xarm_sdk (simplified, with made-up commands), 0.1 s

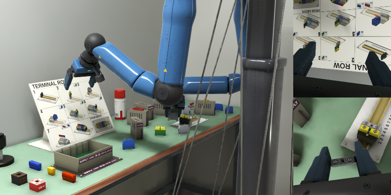R 378 -225 66, 42 -57 -71, -81 -59 0, 46. L 532 216 247, 63 -23 -74, 34 94 0, 94. Base. Camera -564 1248 490, 59 -79 -20, -80 -60 0
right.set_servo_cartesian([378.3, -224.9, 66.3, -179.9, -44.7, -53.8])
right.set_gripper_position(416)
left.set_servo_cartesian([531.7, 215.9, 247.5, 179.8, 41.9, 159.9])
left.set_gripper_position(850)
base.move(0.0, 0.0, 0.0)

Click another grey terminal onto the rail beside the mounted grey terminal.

right.set_servo_cartesian([372.6, -256.8, 83.0, -180.0, -44.7, -62.8])
right.set_gripper_position(327)
left.set_servo_cartesian([531.7, 215.8, 247.6, 179.8, 41.9, 159.9])
base.move(0.0, -0.1, 0.0)
